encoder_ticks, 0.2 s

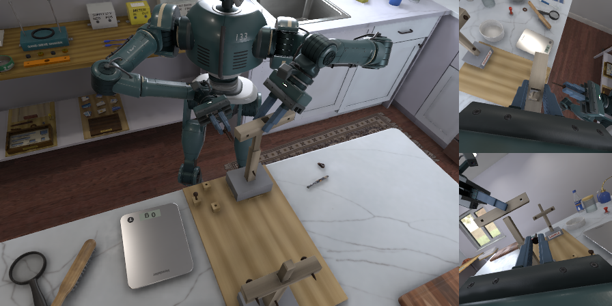R joints 88 22 -110 131 -22 -86 120, 442 45 204, 89 45 11, 46 -85 -26, 13. L joints 119 49 -93 97 -66 69 -4, 514 146 307, 37 -48 -80, -80 -60 0, 28. Torso joints 416. Base. Camera 1084 87 817, -67 -2 -75, -10 99 6
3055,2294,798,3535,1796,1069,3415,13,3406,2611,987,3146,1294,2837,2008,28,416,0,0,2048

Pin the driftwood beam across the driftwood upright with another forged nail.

3052,2286,798,3529,1791,1060,3412,8,3389,2613,1015,3152,1342,2860,1929,18,416,0,0,2048
